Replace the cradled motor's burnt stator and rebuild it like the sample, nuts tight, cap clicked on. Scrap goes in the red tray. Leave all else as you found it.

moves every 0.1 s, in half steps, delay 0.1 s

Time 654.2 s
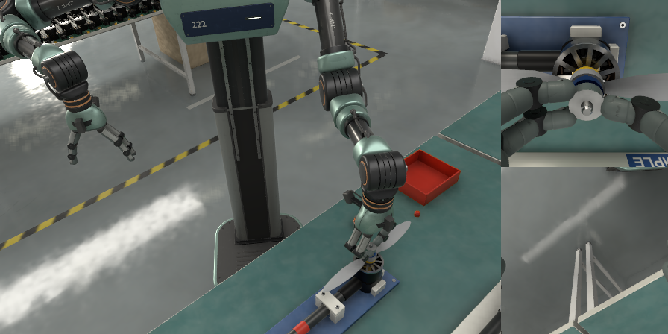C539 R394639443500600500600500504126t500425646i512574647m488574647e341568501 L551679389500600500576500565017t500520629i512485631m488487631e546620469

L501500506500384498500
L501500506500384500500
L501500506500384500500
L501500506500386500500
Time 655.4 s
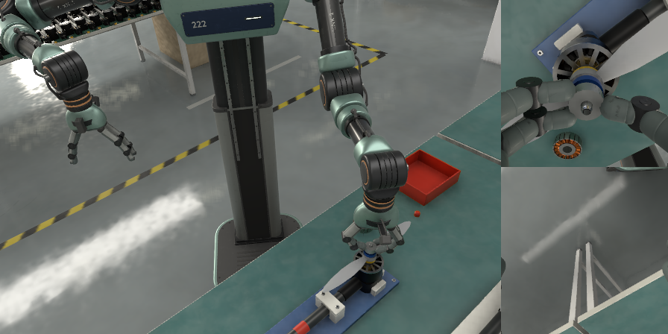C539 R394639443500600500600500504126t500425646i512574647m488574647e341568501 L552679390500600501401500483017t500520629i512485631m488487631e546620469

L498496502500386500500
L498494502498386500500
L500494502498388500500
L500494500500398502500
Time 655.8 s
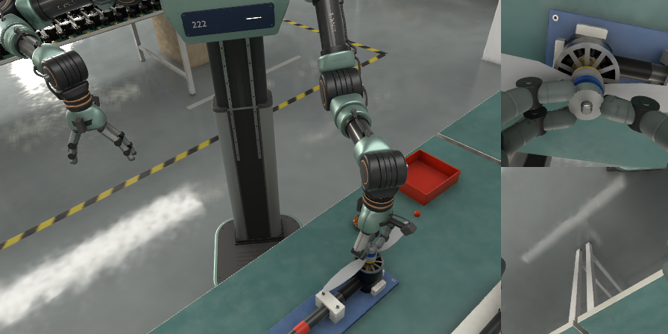C539 R394639443500600500600500504126t500425646i512574647m488574647e341568501 L552679390500600500437500423017t500520629i512485631m488487631e546620469

L500494500500418502500
L500494500498450500500
hold
hold
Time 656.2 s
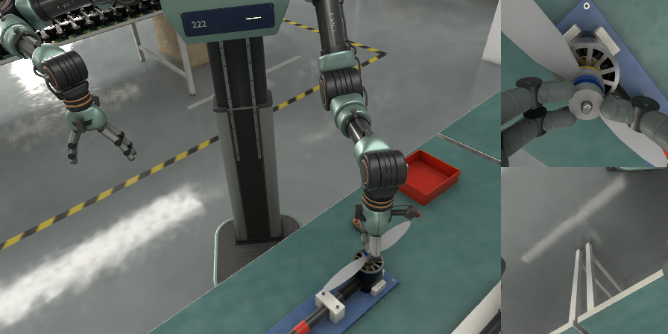C539 R394639443500600500600500504126t500425646i512574647m488574647e341568501 L552679390500600500490500400017t500520629i512485631m488487631e546620470

L502494500
L502498502500500500500
hold
hold
Li500511494m500508496
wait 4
Lm500507497
L502496500t500496498i500505497m500504498
L502494500500502500500t500501500i500500501m500499500
Lt500502500i500498500m500498500
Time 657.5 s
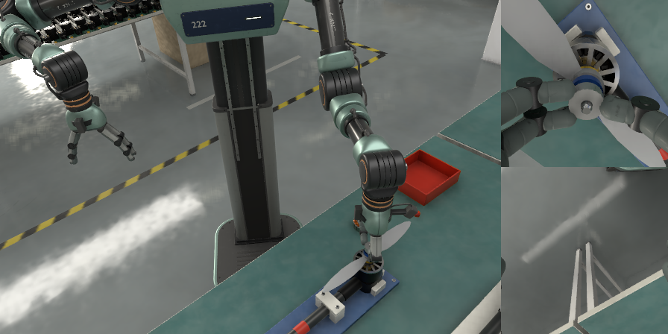C539 R394639443500600500600500504126t500425646i512574647m488574647e341568501 L552679390500600500491500400017t500520629i512485631m488487631e546620469

L502494502498508500500t500503500i500497500m500497500
L502496502498532502500t500504499i500496499m500496499
L502498502500562502500t500505500i500493499m500490499
L502500502502588500500t500502500m500492499
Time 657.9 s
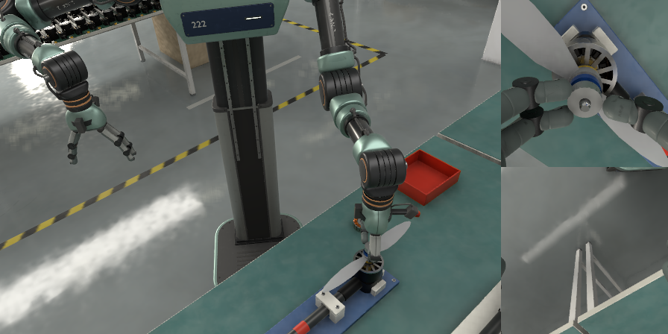C539 R394639443500600500600500504126t500425646i512574647m488574647e341568501 L552678390500600499475499403024t500524629i512482631m488483631e546620469

L502500502500604500500
L502500502500612500500m500498500
L501500504500614500500
L501498504500614500500
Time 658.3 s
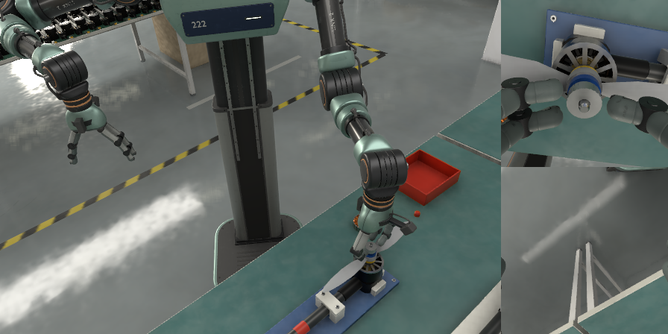C539 R394639443500600500600500504126t500425646i512574647m488574647e341568501 L552678390500600500421500438031t500525629i512477631m488476631e546620469

L502500502500616500500
L502500502500614500500
L500498502500614502500
L502498502500614502500
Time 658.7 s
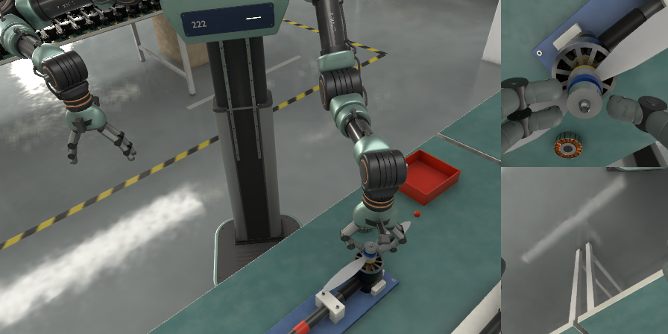C539 R394639443500600500600500504126t500425646i512574647m488574647e341568501 L552678390500600500403500526032t500525629i512476631m488476631e546620469

L502498502500614500500
L502500502500614500500
L502500502500616500500
L502498502500614500500
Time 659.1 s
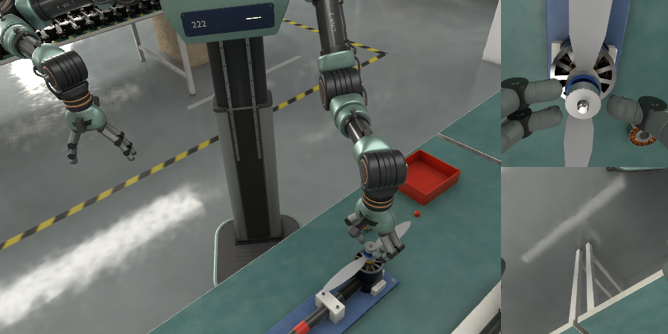C539 R394639443500600500600500504126t500425646i512574647m488574647e341568501 L552678390500600500445500584032t500525629i512476631m488476631e546620469

L502498502500614500500
L502500502500614500500
L502500502500614500500
L502498502500616500500
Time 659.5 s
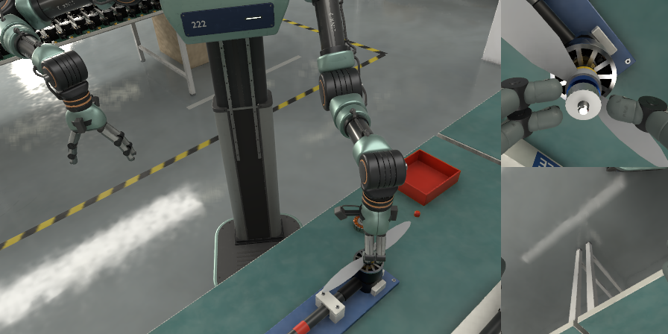C539 R394639443500600500600500504126t500425646i512574647m488574647e341568501 L552678390501600500524500597032t500525629i512476631m488476631e546620469

L502498502500614500500
L502500502500614500500
L502500502500616500500
L502498500500614500500
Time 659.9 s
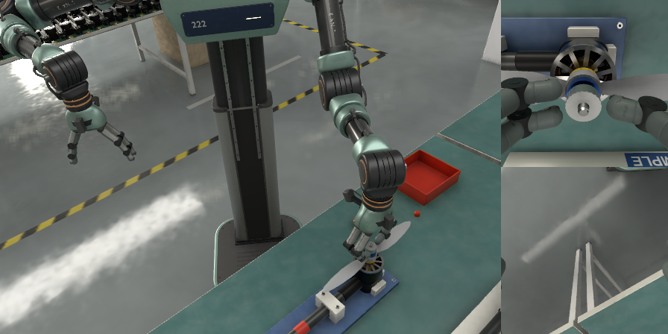C539 R394639443500600500600500504126t500425646i512574647m488574647e341568501 L552679390501600500592499538032t500525629i512476631m488476631e546621470

L502498500500614500500
L502498502500614500500
L502498502500614500500
L502498502500614500500
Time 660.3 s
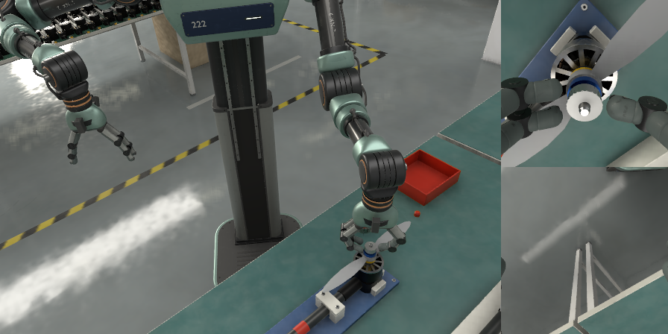C539 R394639443500600500600500504126t500425646i512574647m488574647e341568501 L552679390501600500595499467032t500525629i512476631m488476631e546621470

L500498502500614500500t500495500i500505500m500504500
L500500502500604500500t500494500m500505500
L502500502500584500500i500505500m500505500
L502498502500550500500t500502500i500505500m500505500
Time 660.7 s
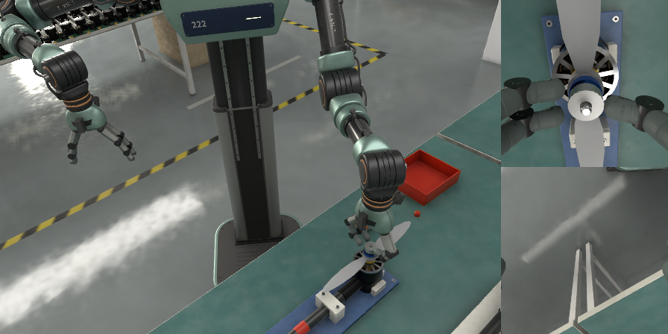C539 R394639443500600500600500504126t500425646i512574647m488574647e341568501 L552679390500600499543499410026t500522630i512479631m488479631e546621470

Li500505500m500505500
Li500505500m500505500
L500498502500492500500t500501500i500505500m500505500
L502498502500466500500i500505500m500505500
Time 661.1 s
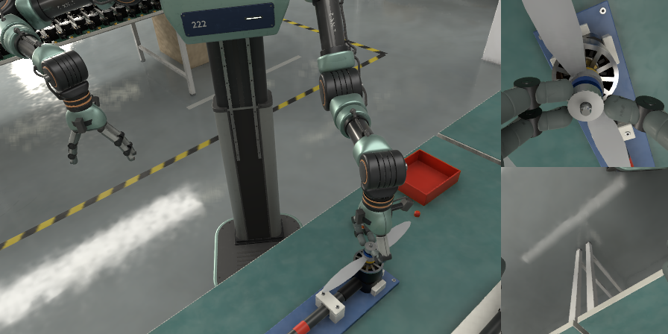C539 R394639443500600500600500504126t500425646i512574647m488574647e341568501 L552679390500600500523500403022t500523630i512485631m488484631e546621470

L502498500500438500500t500498500i500501500m500501500
L502498500500410500500t500494498i500502498m500503498
L502498498500396500500t500491497i500504497m500505497
L502500500500388500500t500490495i500507496m500508495
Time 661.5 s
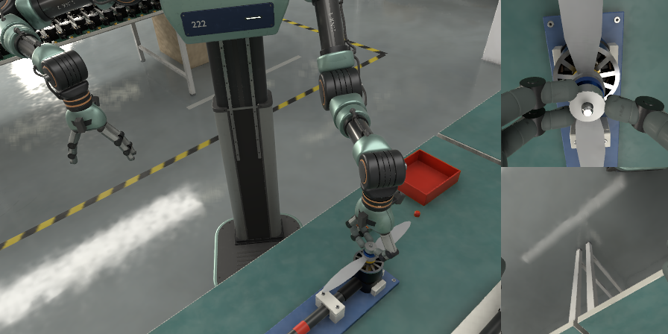C539 R394639443500600500600500504126t500425646i512574647m488574647e341568501 L552679390500600500567500426018t500521629i512487631m488485631e546620469

L502498500498386500500
L502498500498386500500t500491496i500509496m500510495
L504498501500384500500
L504498501500386500500
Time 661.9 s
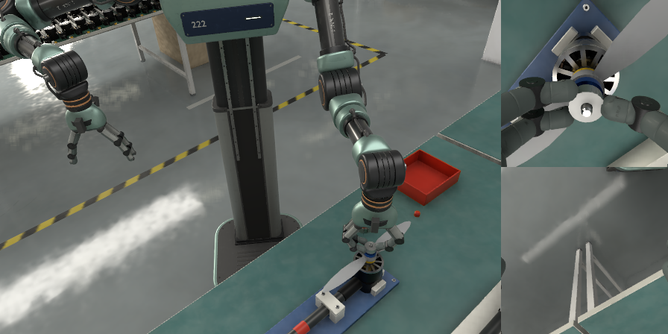C539 R394639443500600500600500504126t500425646i512574647m488574647e341568501 L551679390500600500600500499017t500520629i512487631m488485631e546620469

L503498503500386500500
L503498503500386500500
L503498503500386500500
L503498505500388500500
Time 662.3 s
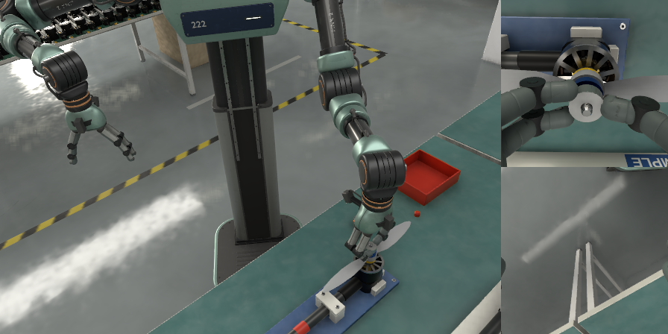C539 R394639443500600500600500504126t500425646i512574647m488574647e341568501 L551679389500600500575500566017t500520629i512487631m488485631e546620469

L503498505500386500500
L503498505502384500500
L503498507502386500500
L503498507500386500500
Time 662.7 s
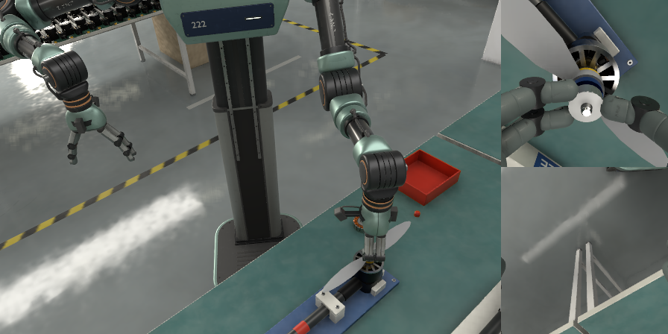C539 R394639443500600500600500504126t500425646i512574647m488574647e341568501 L551679389500600500503500600016t500520629i512487631m488485631e546620469

L503500507500386500500
L501500506502384500500
L501498506502384500500
L501498506502384500500
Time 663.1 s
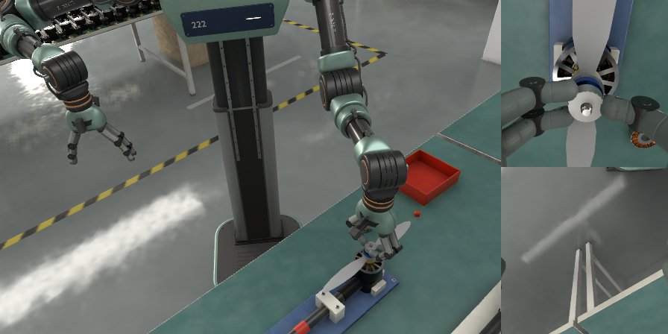C539 R394639443500600500600500504126t500425646i512574647m488574647e341568501 L552679389500600500421500562016t500520629i512487631m488485631e546620469

L499498506500388500500
L499498506500386500500
L499496506500386500500
L499496506500384502500
